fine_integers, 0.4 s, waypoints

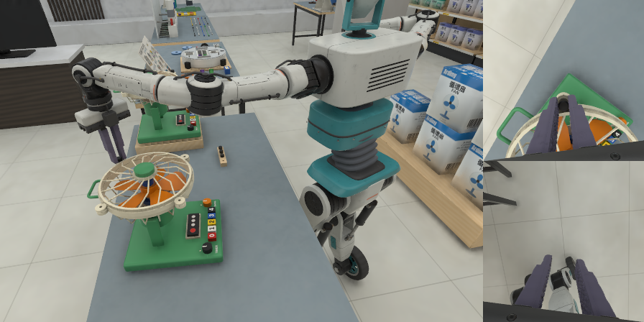R 352 -285 211, 0 0 -100, -55 -83 0, 38. L 234 769 263, 0 0 -100, 35 -94 0, 16. Base. Camera -579 794 756, 71 -39 -59, -50 -86 -2
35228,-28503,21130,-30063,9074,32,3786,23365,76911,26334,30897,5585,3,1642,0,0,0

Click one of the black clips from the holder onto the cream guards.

35243,-28485,21128,-30068,9077,33,3786,23426,76936,25366,30899,5568,55,0,0,1,-3
